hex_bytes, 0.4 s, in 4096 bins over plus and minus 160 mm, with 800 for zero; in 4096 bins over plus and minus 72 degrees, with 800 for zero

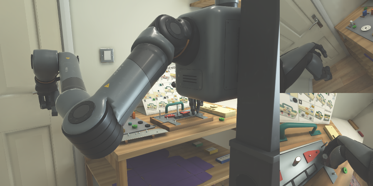R 277 312 1113, 1 100 0, 53 0 85, 17, tips 16 28 124, 25 63 125, 6 60 125, -14 43 57. L -320 204 756, 0 100 1, 48 1 -88, 19, tips 17 -22 107, 26 -71 109, 6 -44 75, -13 -41 67. Base. Camera 356, -1 18 98, 100 4 0

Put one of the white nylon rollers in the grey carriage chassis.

800800800800800800A7580D7AE7FC8088398008008787F97FF7EF857800800800800800800CDF800800800800800800800800800800800800800800800
